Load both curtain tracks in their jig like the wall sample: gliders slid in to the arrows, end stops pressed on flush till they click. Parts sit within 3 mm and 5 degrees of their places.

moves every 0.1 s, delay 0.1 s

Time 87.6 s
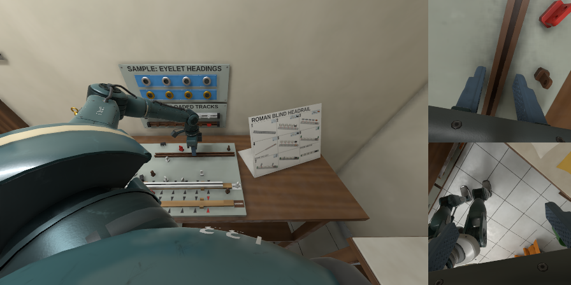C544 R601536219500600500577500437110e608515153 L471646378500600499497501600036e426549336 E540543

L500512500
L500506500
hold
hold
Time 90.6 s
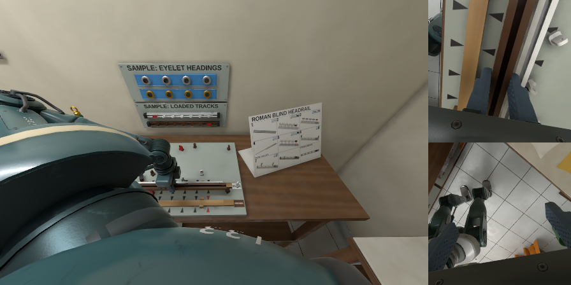C544 R601535219500600500577500437110e608515153 L454637316500600499497501600022e392541306 E540543

L494506477e499496498
L497505489e501499501
Le501500500
L500500499
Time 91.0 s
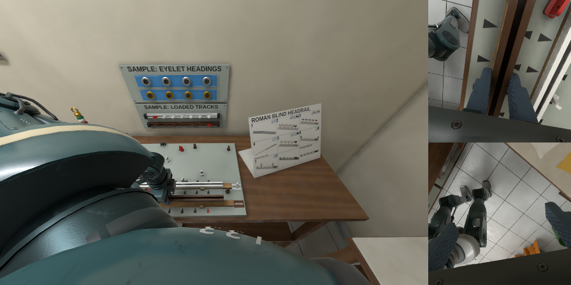C544 R601536219500600500577500437110e608515153 L453639309500600499497501600022e392541306 E540543

hold
L500500500
L500501501
L500508501
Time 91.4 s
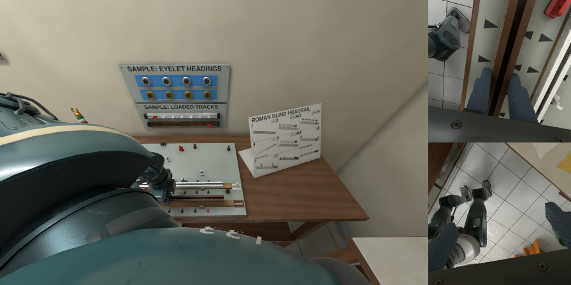C544 R601536219500600500577500437110e608515153 L453640310500600499497501600022e392541306 E540543

L499516500
L499517499
L499514499
L500509500
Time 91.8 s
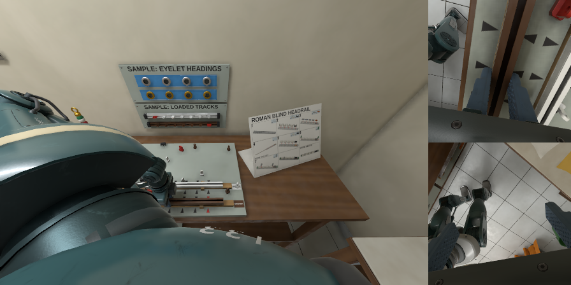C544 R601536219500600500577500437110e608515153 L452646309500600499497501600022e395543311 E540543

L500505500
L502502500
L503501500
hold
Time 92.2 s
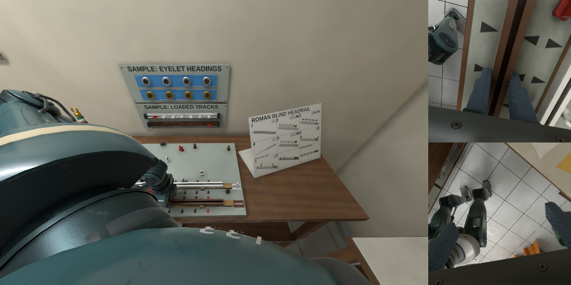C544 R601536219500600500577500437110e608515153 L453647309499600499498501600022e396543312 E540543

L501500500
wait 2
L501500500500500500510
L501500500500500500508
hold
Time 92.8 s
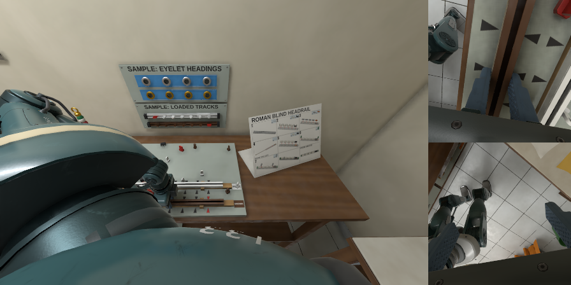C544 R601536219500600500577500437110e608515153 L453647309500600499498501600028e396543313 E540543

hold
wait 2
L500489500
L500478502500498500487
L502472509500492500500
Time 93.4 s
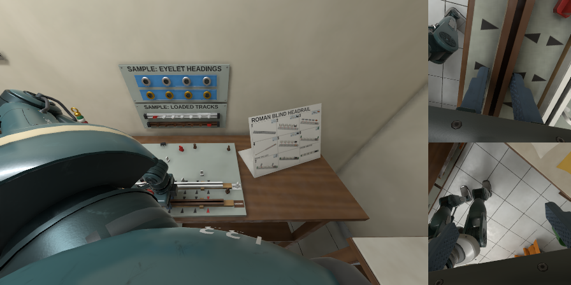C544 R601536219500600500577500437110e608515153 L453644309500600499497501600030e394542309 E540543

L506474518500485500500
L508483523500476500500
L507493524500470500500
L507498524500467500500
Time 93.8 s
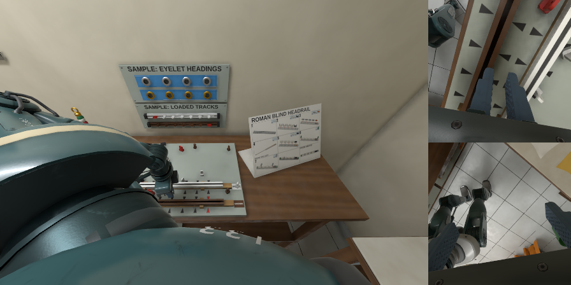C544 R601536219500600500577500437110e608515153 L456635317500600499471501596017e393541308 E540543

L508500523500466500500
L508500523500467500500
L507501523500467500500
L508503523501468500500
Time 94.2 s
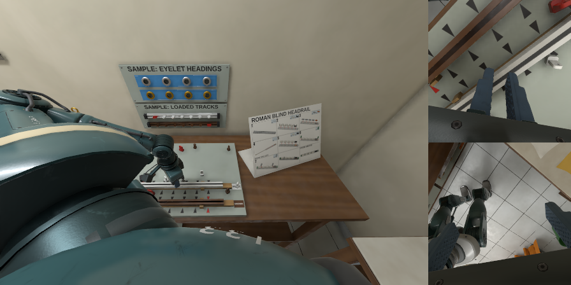C544 R601536219500600500577500437110e608515153 L459635327500600499429501571017e396542312 E540543

L508505522501471500500
L506508518500480500500
L504511513500489500500
L502508507
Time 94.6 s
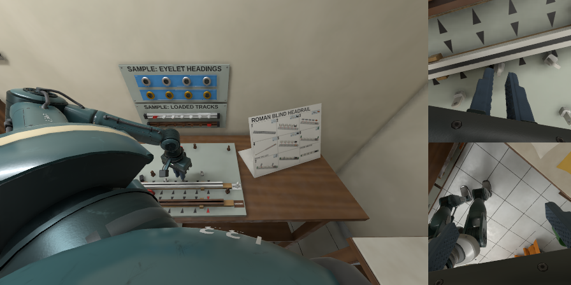C544 R601536219500600500577500437110e608515153 L461637335500600499409500542017e400544317 E540543

hold
hold
hold
L500505499
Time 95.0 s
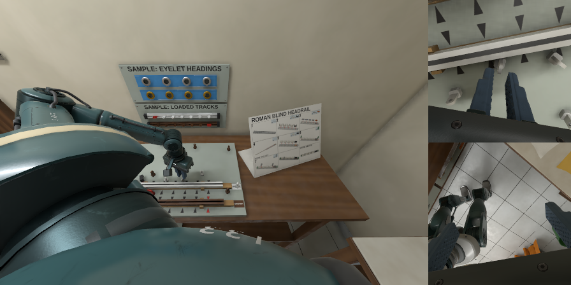C544 R601536219500600500577500437110e608515153 L462639337500600499408500539017e401544318 E540543

L500510499
L499511499
L500508500
L500504500
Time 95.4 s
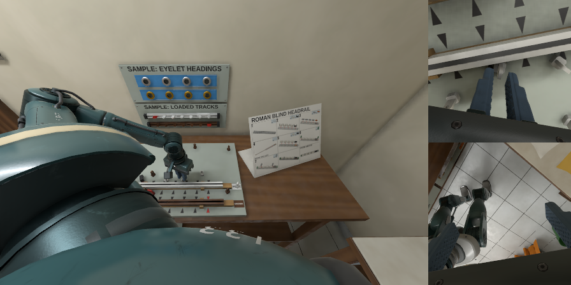C544 R601536219500600500577500437110e608515153 L462643336500600499408500539017e403545320 E540543

hold
hold
L500500499500500500483
hold
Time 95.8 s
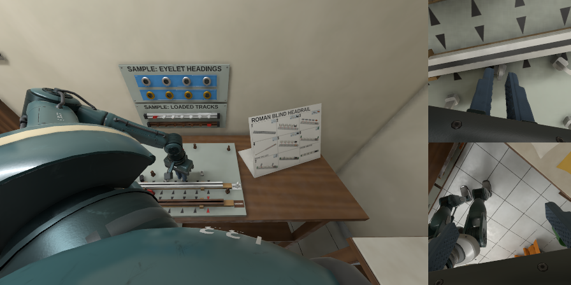C544 R601536219500600500577500437110e608515153 L462644336500600499408500539016e403545320 E540543

hold
hold
hold
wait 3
L500489500
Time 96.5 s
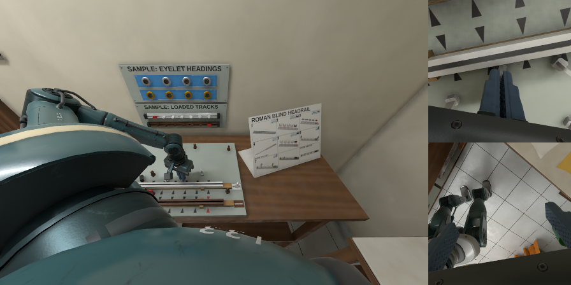C544 R601536219500600500577500437110e608515153 L462644336500600499408500539003e403545320 E540543

L502477500
L513469499500506500500
L527468497500513500500
L538479496500523501500
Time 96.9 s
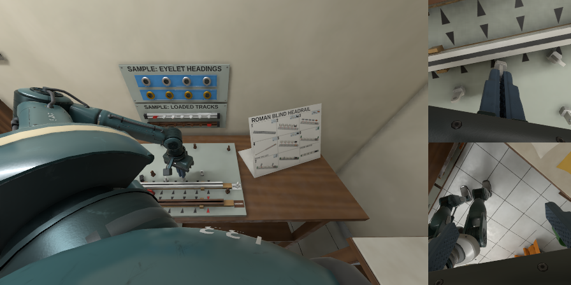C543 R601536219500600500577500437110e608515153 L465634336500600500411500545003e402544319 E540543

L543491495499530502500
L545498495499534502500
L545500495499534502500e546504530
L544500495499534502500
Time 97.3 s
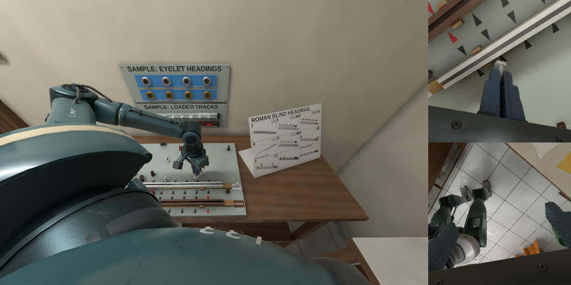C544 R601536219500600500577500437110e608515153 L483630334497600499438499579003e418546332 E540543

L544500495499534502500
L546502494499533502500
L546505495499530501500
L538514496499520500500
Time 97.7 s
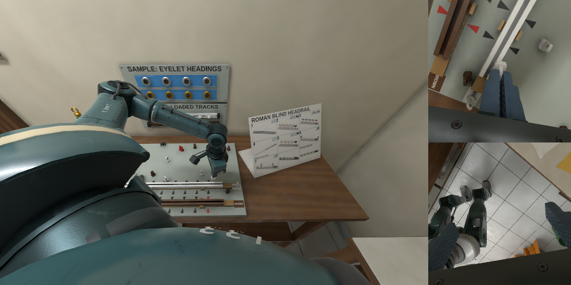C544 R601536219500600500577500437110e608515153 L503631332494600500483499599003e439548340 E540543

L527524497499510500500e533511505
L513526498499504500500e521510502
L504520499
L500510500
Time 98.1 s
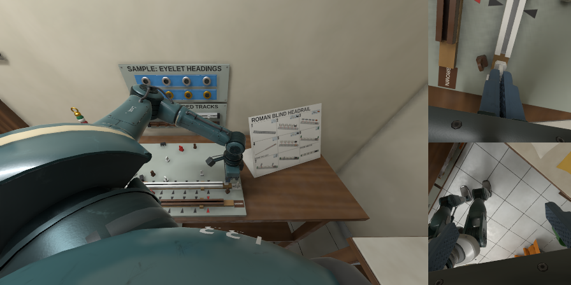C544 R601536219500600500577500437110e608515153 L512639331493600499498501600003e449552342 E540543

hold
hold
hold
L498501500
L496500500
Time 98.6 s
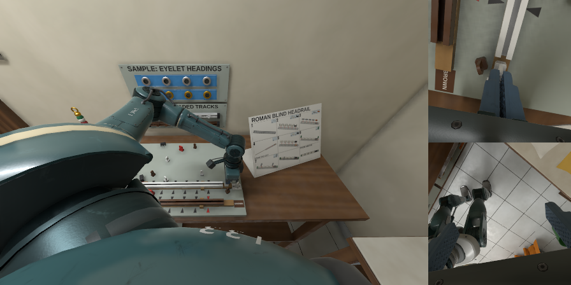C544 R601536219500600500577500437110e608515153 L512641331493600499498501600003e449552342 E540543

L494500500
L494500500
L494500500
L494500500
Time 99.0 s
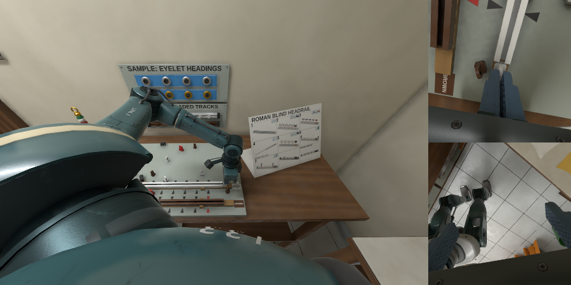C544 R601536219500600500577500437110e608515153 L510640331493600499497501600003e447552341 E540543

L494500500
L496500500
hold
hold
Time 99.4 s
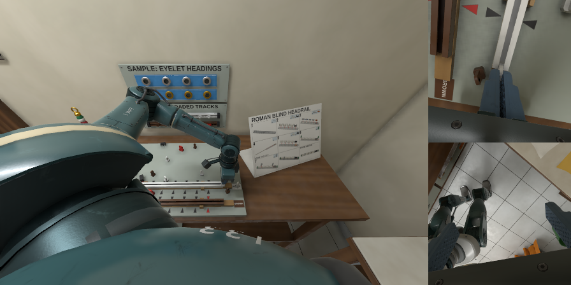C544 R601536219500600500577500437110e608515153 L508640331493600499497501600003e445552341 E540543

L493500500500500499500
L484500500
L473500499500500497500
L463500499501500497500
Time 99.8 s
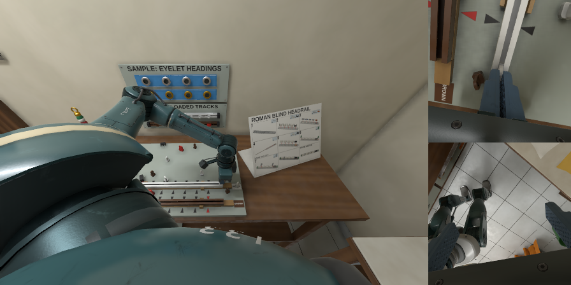C544 R601536219500600500577500437110e608515153 L505640331494600499497501600003e441552340 E540543

L456500499500500497500
L453500500500500498500
L452500500
L453500499
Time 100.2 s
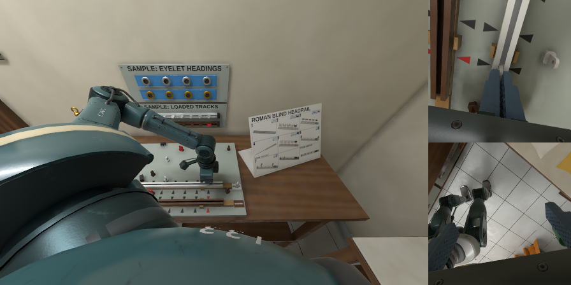C544 R601536219500600500577500437110e608515153 L485640330499600500497500600003e417548331 E540543

L459500499
L466500499
L475500500
L484500500
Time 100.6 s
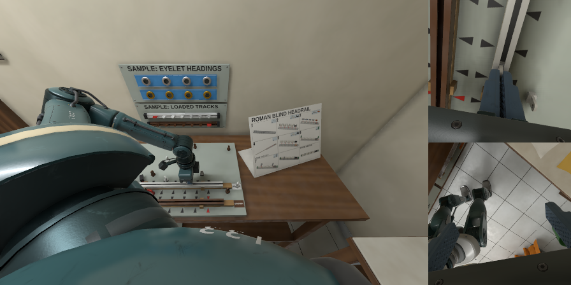C544 R601536219500600500577500437110e608515153 L470640330499600499497500600003e407546324 E540543

L492500500
hold
hold
hold
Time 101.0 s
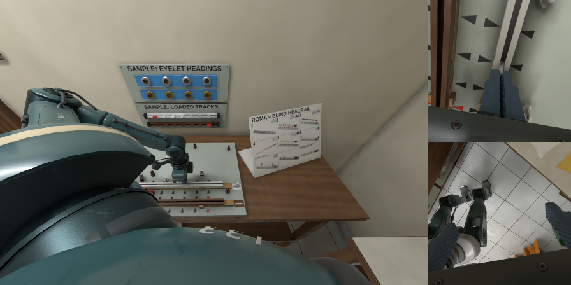C544 R601536219500600500577500437110e608515153 L466640330499600499497501600003e403545320 E540543

L500500500500500500511
hold
hold
hold
hold
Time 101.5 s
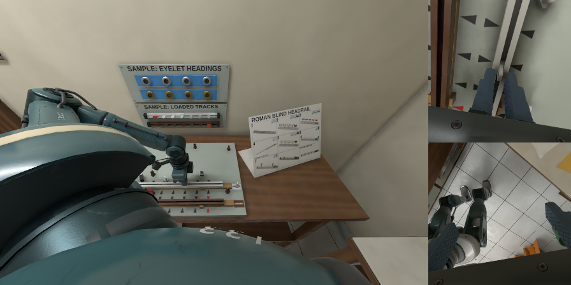C544 R601536219500600500577500437110e608515153 L466640330499600499497501600014e403545320 E540543

hold
L503492503
L507485509500501500503
L518486521500505500500
L528492531500510500500
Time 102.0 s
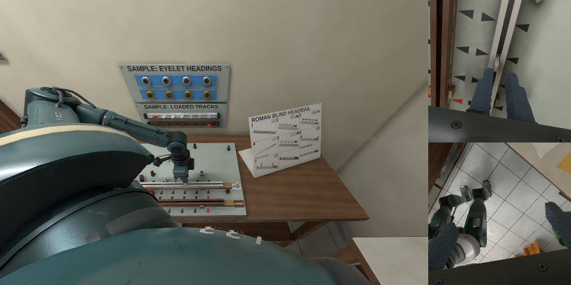C543 R601536219500600500577500437110e608515153 L469636334499600500500500600017e405545322 E540543

L535496537500517500500e533501527
L536498539500522500500
L535499540500525500500
L535500538500527500500
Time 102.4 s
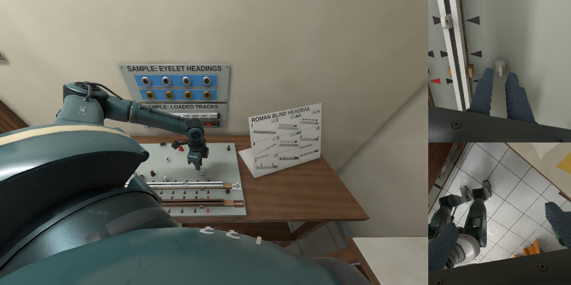C544 R601536219500600500577500437110e608515153 L482635348499600499525501597017e416545330 E540543

L535500538500527499500
L535500538500527500500
L535500539500527500500e544503514
L535500539500527500500e545503511
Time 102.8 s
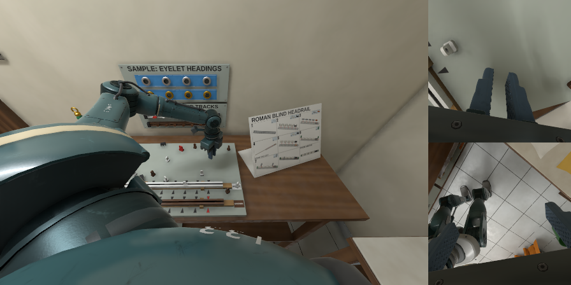C544 R601536219500600500577500437110e608515153 L499635367499600499564502577017e437548340 E540543

L535500539501526499500e545506508
L534501538501524499500e546511505
L532503537500518500500e550513501
L528506533500512500500e550514497
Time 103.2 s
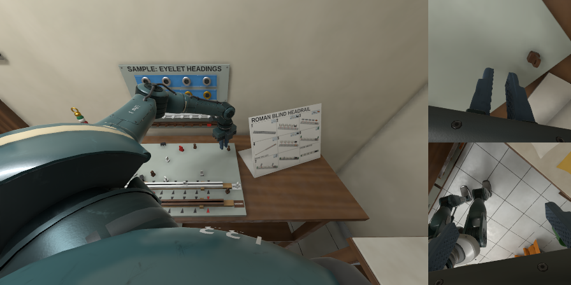C544 R601536219500600500577500437110e608515153 L513635383499600499586501551017e458551342 E540543

L519510522501507500500
L510511513
L502508506
L500503502
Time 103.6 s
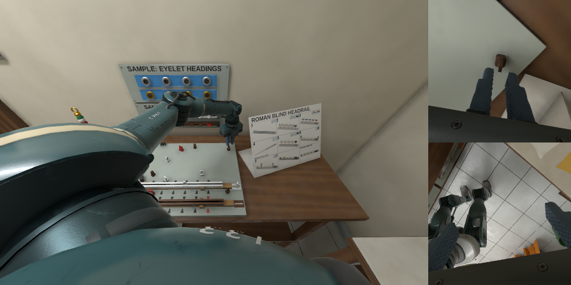C544 R601536219500600500577500437110e608515153 L519639390499600499589501546017e470556341 E540543

hold
hold
L499508500500498500500
L499515499500497500500
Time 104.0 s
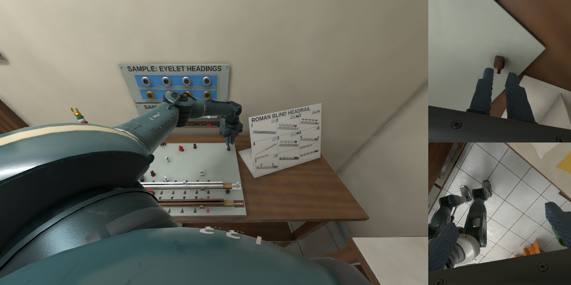C544 R601536219500600500577500437110e608515153 L519640390500600500588501547017e470557341 E540543

L499516499
L500512500500499500500
hold
L500502500
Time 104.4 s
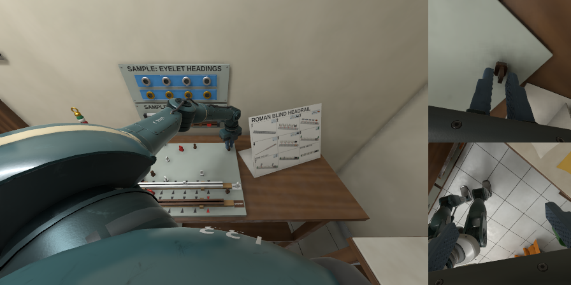C544 R601536219500600500577500437110e608515153 L518646389499600499587501548017e472560339 E540543

hold
L500500500500500500483
hold
hold
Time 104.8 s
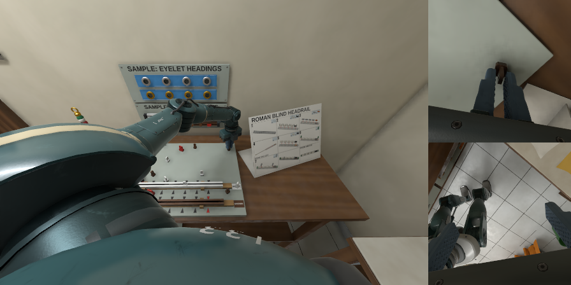C544 R601536219500600500577500437110e608515153 L518646389499600500587501549004e472560339 E540543

hold
hold
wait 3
L500490500
L500479498500499500500
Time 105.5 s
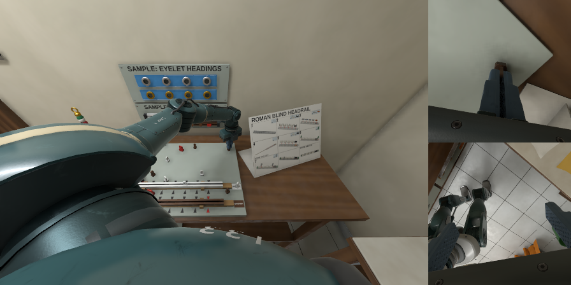C544 R601536219500600500577500437110e608515153 L518645389499600499587501548003e471560340 E540543

L499469488500496500500
L498467474500493501500e469471508
L496476461500487501500
L495489451499481501500
